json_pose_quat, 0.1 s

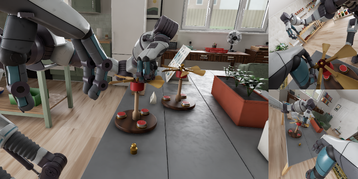R 499 -341 303, 0 0 -100, 71 71 0, 80, tips 21 8 153, 34 108 155, 9 108 155. L 620 72 198, 3 -15 -99, 41 90 -12, 0, tips 25 -45 132, 28 -70 135, 9 -56 78. Base. Camera 645 -588 406, -11 93 -34, 99 13 3
{"right": {"position": [0.499, -0.341, 0.303], "rotation": [0.001, -0.382, -0.924, -0.001], "gripper": 0.080, "thumb": [0.021, 0.008, 0.153], "index": [0.034, 0.108, 0.155], "middle": [0.009, 0.108, 0.155]}, "left": {"position": [0.620, 0.072, 0.198], "rotation": [0.030, 0.207, 0.975, -0.068], "gripper": 0.000, "thumb": [0.025, -0.045, 0.132], "index": [0.028, -0.070, 0.135], "middle": [0.009, -0.056, 0.078]}, "base": [0.000, 0.000, 0.000]}

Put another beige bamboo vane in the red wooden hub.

{"right": {"position": [0.498, -0.341, 0.303], "thumb": [0.021, 0.007, 0.153], "index": [0.034, 0.109, 0.155]}, "left": {"position": [0.619, 0.071, 0.195], "thumb": [0.025, -0.053, 0.129], "index": [0.029, -0.061, 0.130]}}
